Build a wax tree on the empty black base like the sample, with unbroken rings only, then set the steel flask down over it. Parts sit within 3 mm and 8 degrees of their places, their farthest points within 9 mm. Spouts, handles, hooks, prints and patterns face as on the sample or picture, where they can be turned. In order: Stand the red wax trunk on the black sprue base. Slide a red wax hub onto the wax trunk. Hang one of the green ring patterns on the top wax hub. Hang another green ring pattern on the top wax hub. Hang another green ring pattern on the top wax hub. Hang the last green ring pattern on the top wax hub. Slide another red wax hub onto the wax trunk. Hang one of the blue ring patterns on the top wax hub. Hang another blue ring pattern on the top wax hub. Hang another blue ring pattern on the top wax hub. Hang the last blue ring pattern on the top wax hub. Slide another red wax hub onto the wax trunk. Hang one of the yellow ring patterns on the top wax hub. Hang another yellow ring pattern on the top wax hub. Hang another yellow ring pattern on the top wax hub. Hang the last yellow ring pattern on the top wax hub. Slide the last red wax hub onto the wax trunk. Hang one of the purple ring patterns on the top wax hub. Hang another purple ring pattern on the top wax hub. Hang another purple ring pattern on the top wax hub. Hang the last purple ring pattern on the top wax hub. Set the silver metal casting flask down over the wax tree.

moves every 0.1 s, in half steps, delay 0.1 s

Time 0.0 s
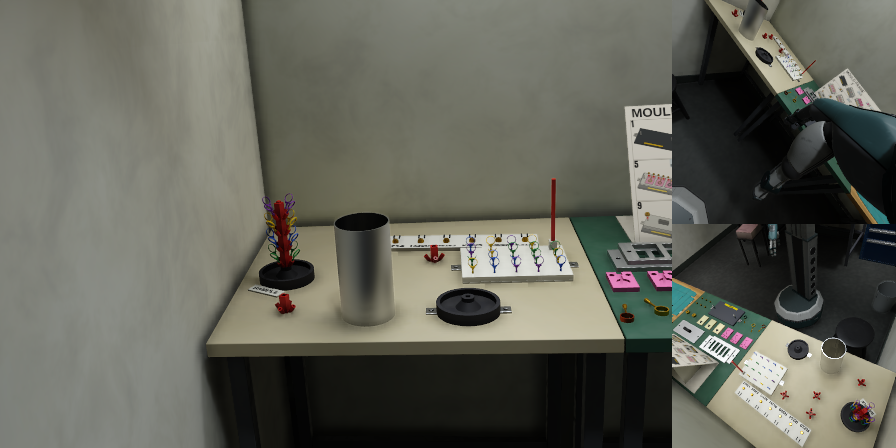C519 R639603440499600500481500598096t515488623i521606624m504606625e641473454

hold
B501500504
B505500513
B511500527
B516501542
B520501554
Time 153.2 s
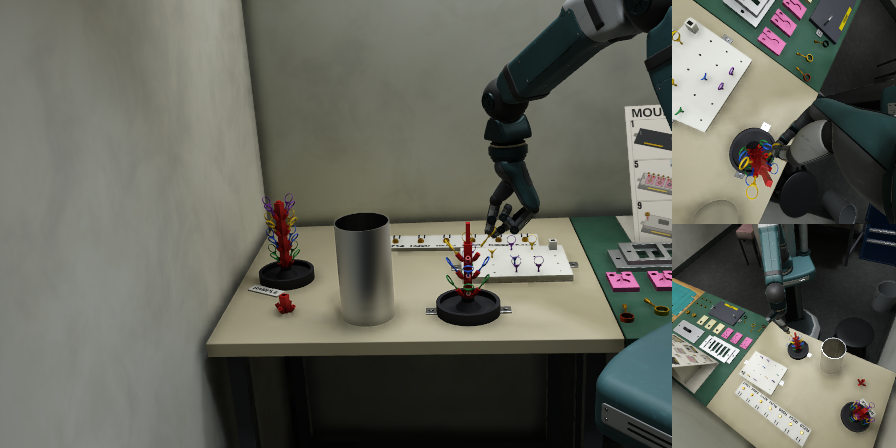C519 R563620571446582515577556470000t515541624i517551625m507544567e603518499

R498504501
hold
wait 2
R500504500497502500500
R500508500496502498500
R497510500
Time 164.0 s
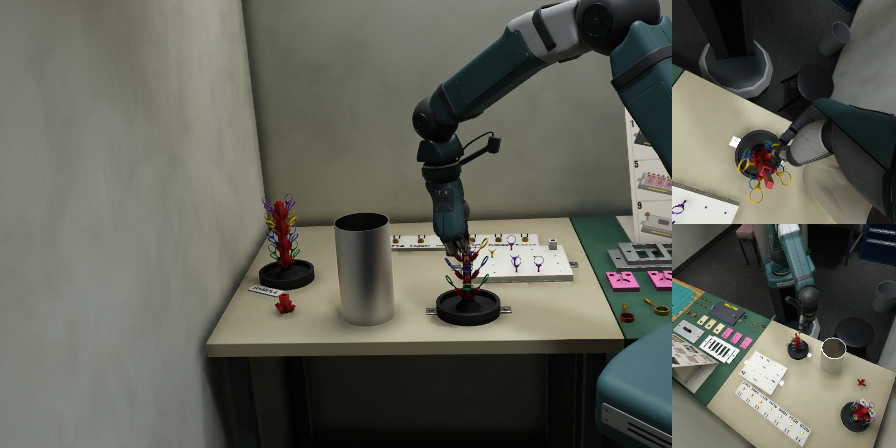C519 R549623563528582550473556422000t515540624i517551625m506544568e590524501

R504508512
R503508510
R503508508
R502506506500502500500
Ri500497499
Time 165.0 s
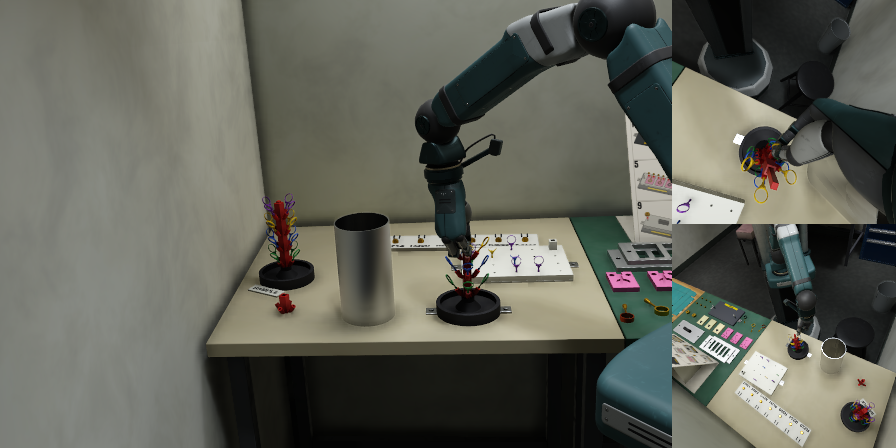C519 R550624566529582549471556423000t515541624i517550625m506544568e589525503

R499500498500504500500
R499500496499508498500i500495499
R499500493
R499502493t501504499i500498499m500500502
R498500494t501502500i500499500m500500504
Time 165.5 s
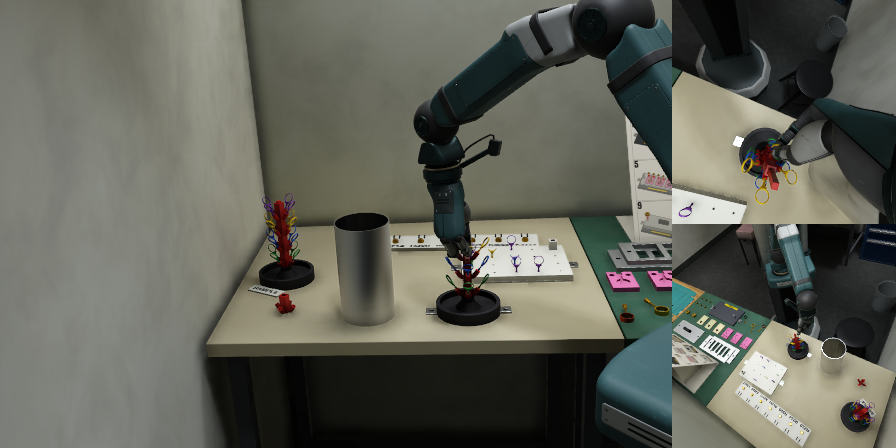C519 R550625565532582548469556423000t514541624i517551625m506544568e589525502

Rt501494500i499506500m500500505
Rt501492500i499509500m500500504
hold
hold
Rt500499500m500500501
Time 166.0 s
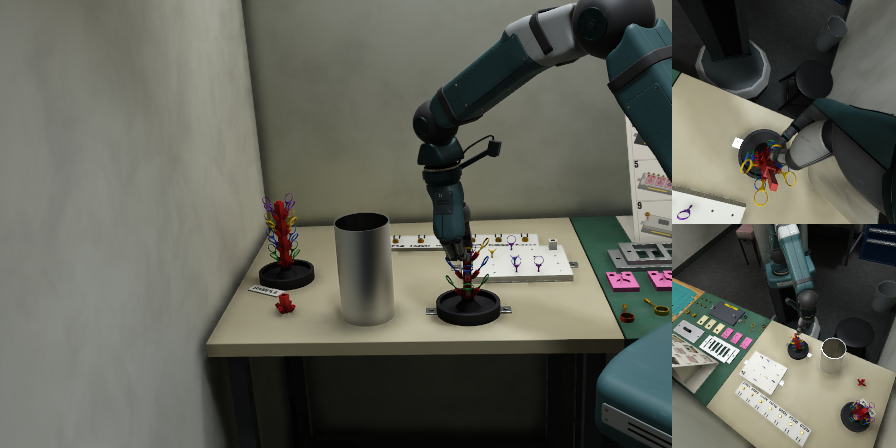C519 R550625564532582548469556423003t515533625i516559625m506544573e589525502

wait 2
R502498499
R501494494
R499480486500498500500
R494466477500496500500
R480464472504498502500
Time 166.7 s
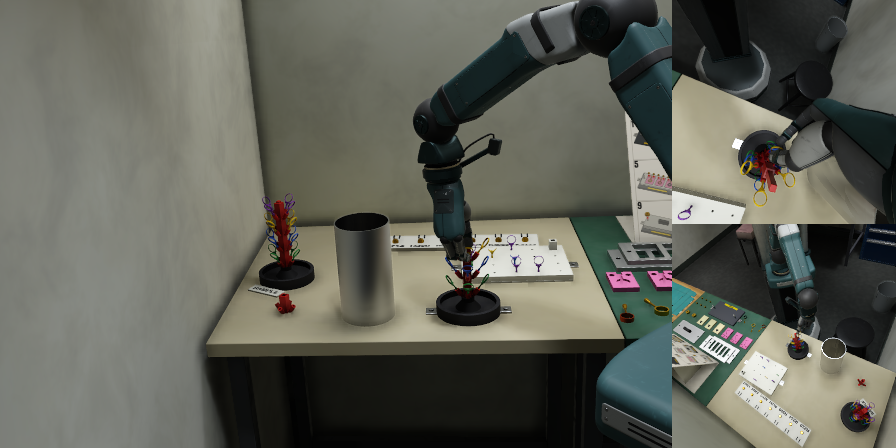C519 R550622562531582548470556423004t515533625i516560626m506544574e590523499

R459474474507504505500
R428496483512514509500
R404514492514522512500t500495500i499505500
R389524496515528516500t500493500i499508500
R384526495515530519500
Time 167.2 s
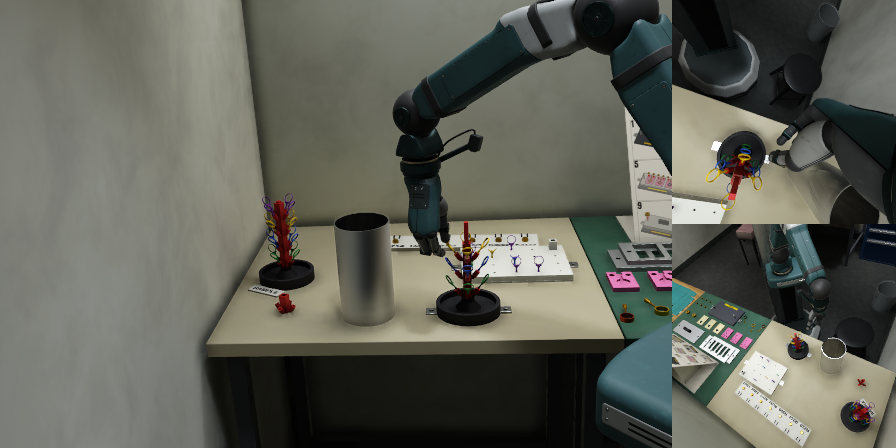C519 R530620557531580552456561434010t515529625i515564625m506544574e584525497

R383528493513530523500
R384528495511532524500i500501500
R386526504511534527500
R387528515508536529500
R391530530508538532500
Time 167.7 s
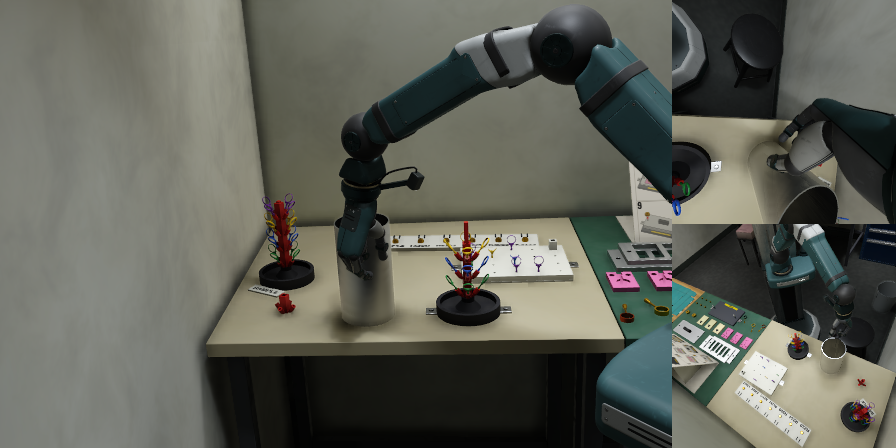C519 R504626557530581551430555454014t515526625i515568626m506544574e571534499

R396530546507538535500
R404528563507538535500
R409528575506538536500
R415528585504538538500
R420530589503536536500
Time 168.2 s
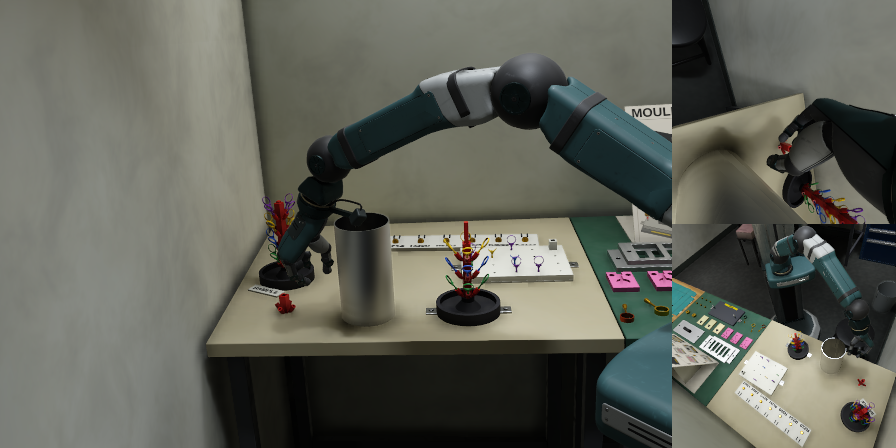C519 R476634574521587545405529488014t515526625i515568626m506544574e560552508

R437536578504528530500
R453544563503520523500
R474544538501512514500
R489540519
R499524506
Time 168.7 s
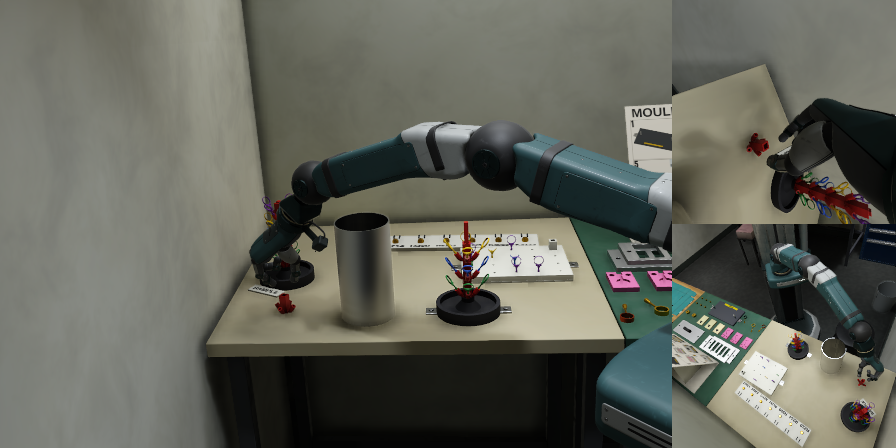C519 R465643586514589542401514505014t515526625i515568626m506544574e555572514

R501508502501500502500
R500500500501500502500
hold
hold
R501508502
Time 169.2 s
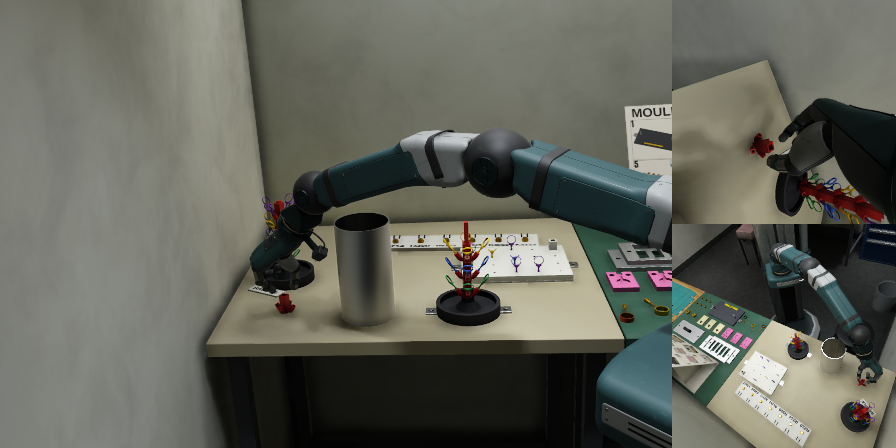C519 R465645587514589543401513505014t515526625i515568626m506544574e555572514

R501518502
R501524502
R500522500t500502500i500499500
R500512500t501506499i501495499m500500499
R500504500t500503500i500497500m500499500
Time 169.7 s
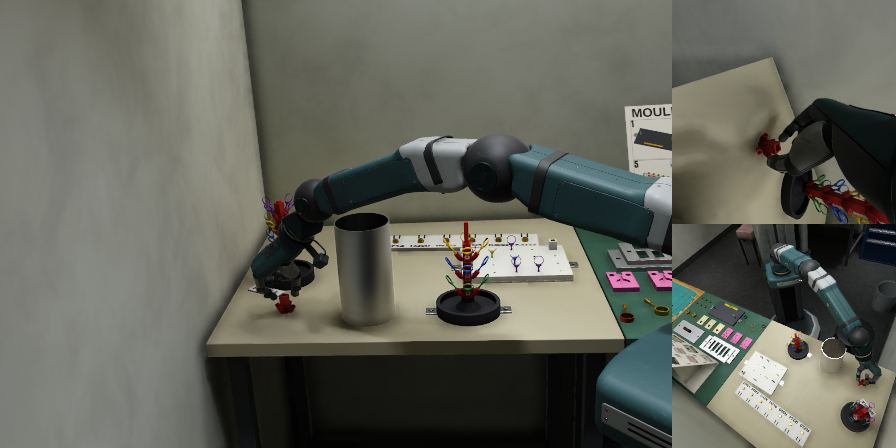C519 R465650587514589543401513505013t515527625i515567625m506544574e555574515

R500502500503498500500t500504499i500496499m500500499
R500502497506492498500t500502500i500498500m500500501
R502502496515480493500t500502499i500498499m500501500
R502502496525468490500t500502500i500498500m500500501
R502506493534458488500m500500499
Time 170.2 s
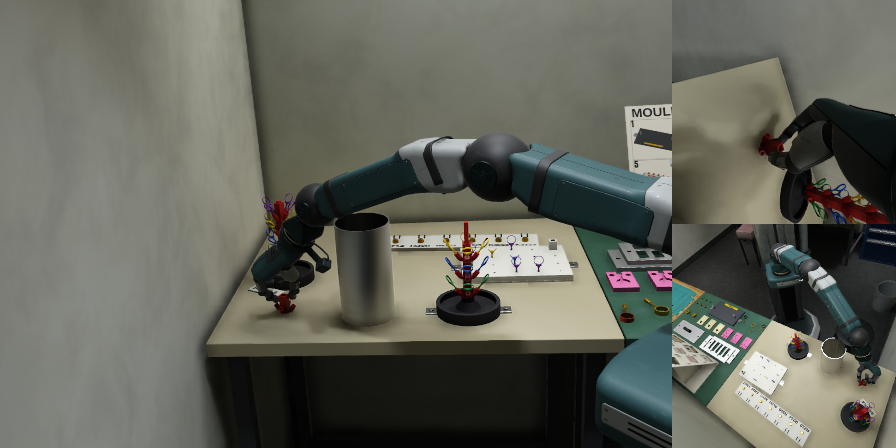C519 R465650587510584553402517493006t516532624i516562625m506544574e555571514

R502504493538454487500t500504499i500496499m500500497
R503506495536458487500t500504499
R505504496530468489500t500505499i500496499m500500497
R502500499518480494500m500500497
R502492499m500500497
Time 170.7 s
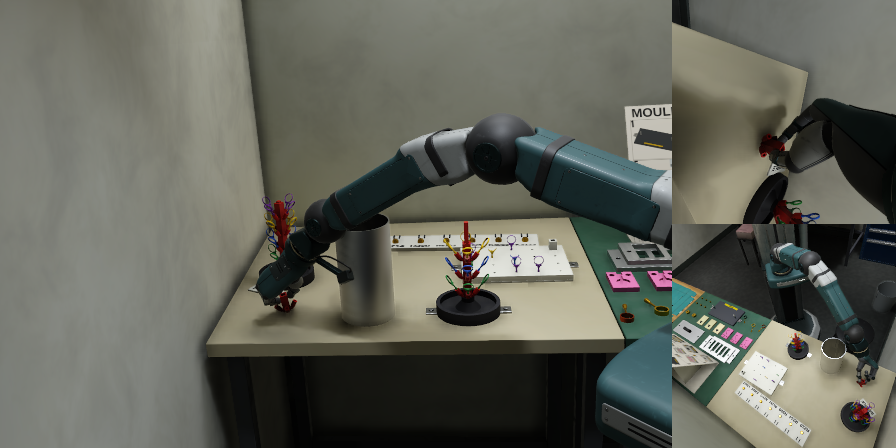C519 R466650586497566575410530470003t515534624i516560624m506544571e556565511

R501476502i501496499m500500497
R504452502498502501500m500500497
R517420502498506504500t501504499m500500497
R532394502498508507500m500500497
R548376506499512508500
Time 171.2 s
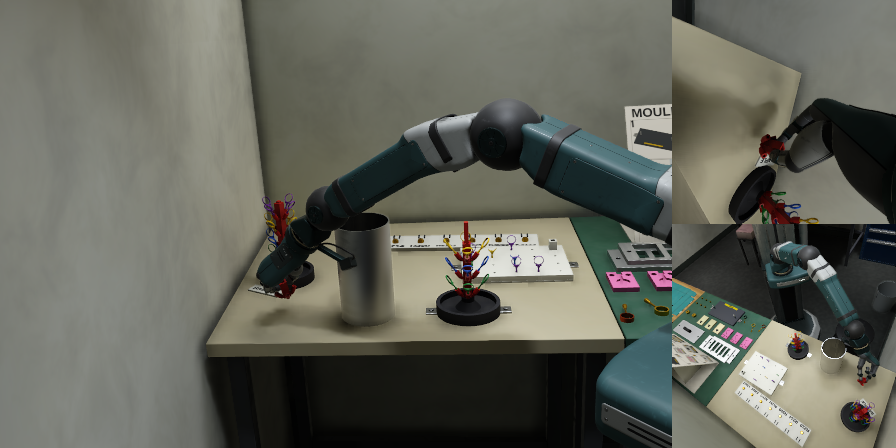C519 R467638586497566575409529471003t515534624i516560625m506544566e560554509

R559374507497514510500
R570378511497514510500
R581384512499514508500
R599400509501516507500
R615420501501516507500
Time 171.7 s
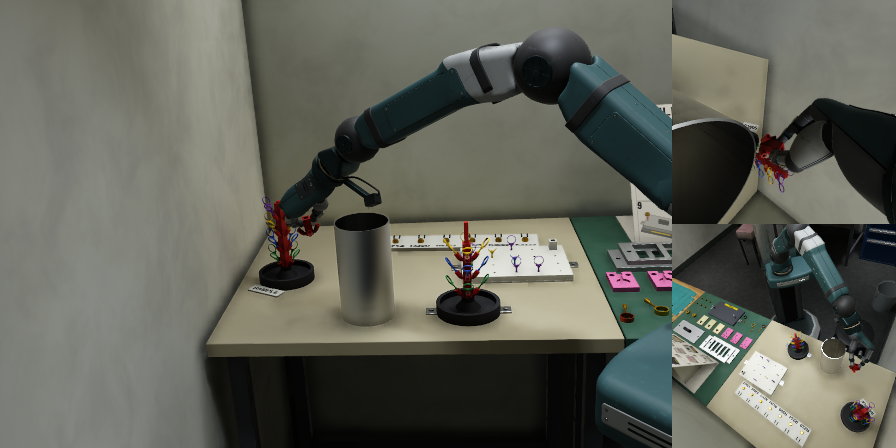C519 R487605588501566575404520483003t515534624i516560625m507544564e577532502

R631452491502516506500
R638478485501516504500
R642498480501516504500
R642504477502518503500
R644506478502518503500
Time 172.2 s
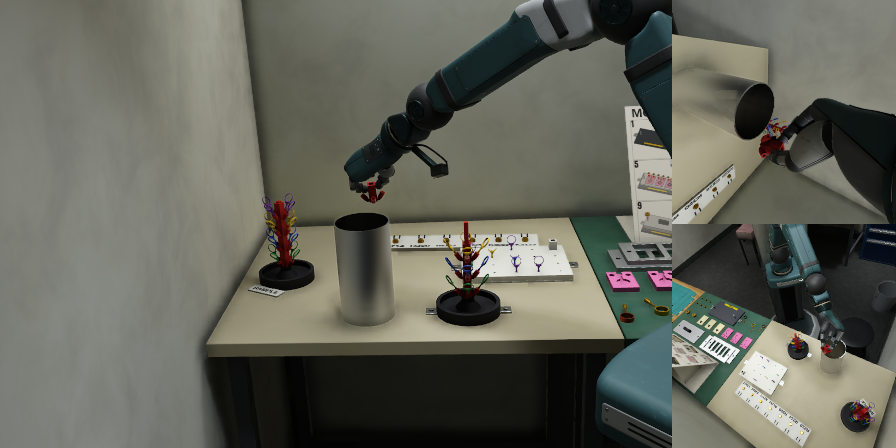C519 R518599584507565576401516496003t515534624i516560625m507544564e598516489

R639506477502518503500
R617512474502516503500
R589518471501512502500
R555520477
R527516486
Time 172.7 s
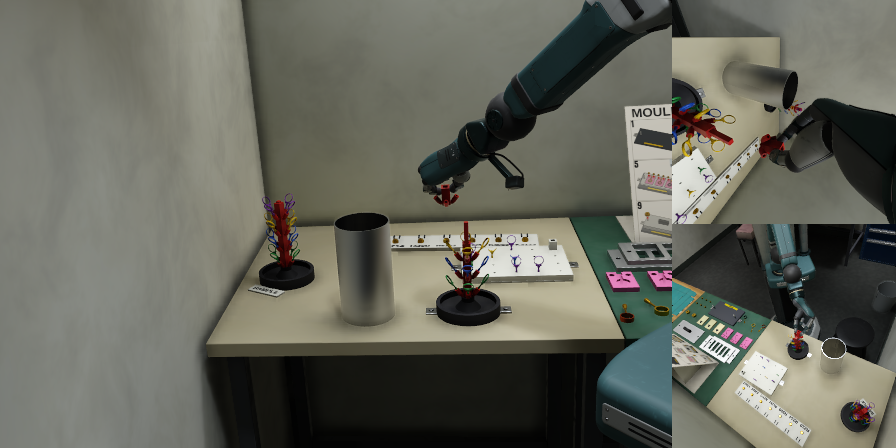C519 R547601576514563576401512508003t515534624i516560625m507544564e610511478

R511510494
hold
hold
hold
R502502499496500498500
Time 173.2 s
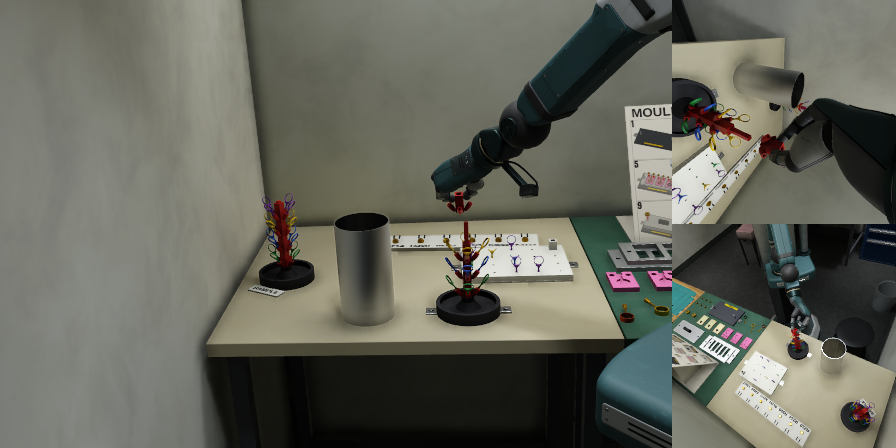C519 R549603575515563576401513509003t515534624i516560625m507544564e611511478

R503504495492500496500
R504504492491500495500
R504504489488500494500
R504506489488502494500
R504506492491502495500
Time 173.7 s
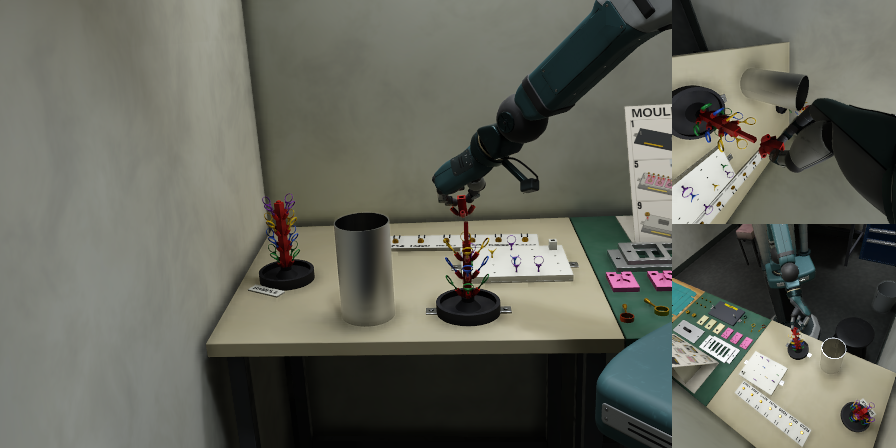C519 R550604573519569570402518508003t515534624i516560625m507544564e611510477

R502508496495500497500
R502510499
R500512500
R500512500
R500512500
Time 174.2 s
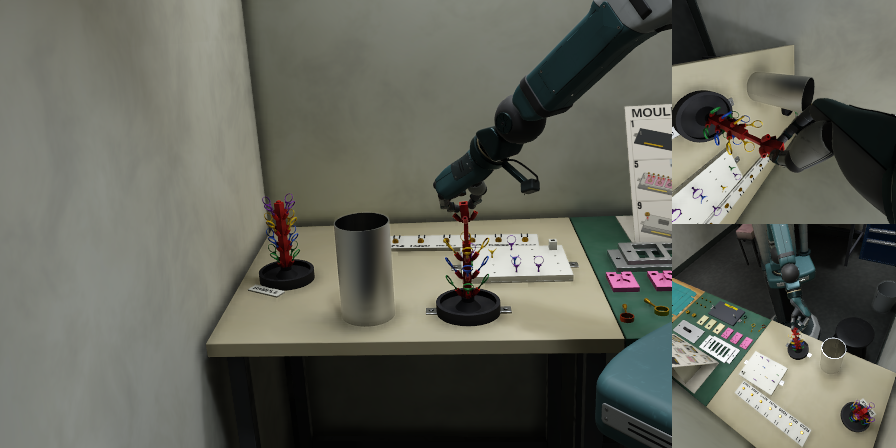C519 R550607572520570569402520508003t515534624i516560625m507544564e610511478

R500510500
R500506500
hold
hold
R502506499500502503500
